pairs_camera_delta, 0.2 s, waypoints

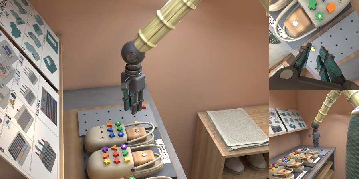R -6 66 1319, -1 86 52, -74 -35 58, 27. Camera 870, 0 -85 -52

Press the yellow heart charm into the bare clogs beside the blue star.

position x=+4 y=+34 z=+27 rotation rx=+0.5 ry=-1.5 rz=-1.0
